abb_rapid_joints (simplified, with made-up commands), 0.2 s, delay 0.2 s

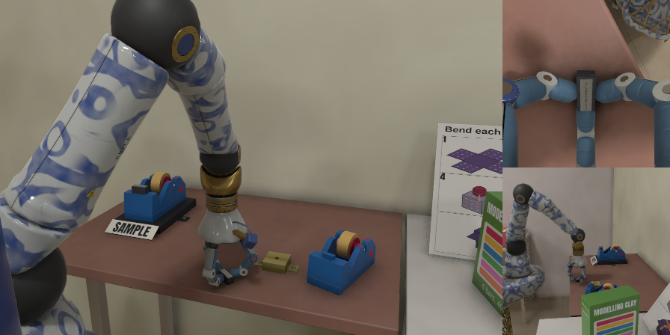R joints 99 29 56 124 -35 45 -103, 288 -288 2, 0 0 -100, 12 99 0, 16, tips 0 -17 132, 14 9 132, -13 7 131. Torso joints 473. Base. Camera -445 -171 449, 93 -22 -29, -23 -97 0
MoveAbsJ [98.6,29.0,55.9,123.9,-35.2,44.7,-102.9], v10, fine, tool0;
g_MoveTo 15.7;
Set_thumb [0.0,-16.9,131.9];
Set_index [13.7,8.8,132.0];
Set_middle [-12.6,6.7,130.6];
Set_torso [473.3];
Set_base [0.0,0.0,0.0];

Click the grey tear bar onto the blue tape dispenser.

MoveAbsJ [102.0,27.9,58.5,121.4,-32.7,48.2,-108.2], v150, fine, tool0;
g_MoveTo 0.2;
Set_thumb [0.0,-10.9,128.9];
Set_index [7.7,2.8,128.0];
Set_middle [-8.6,4.7,129.6];
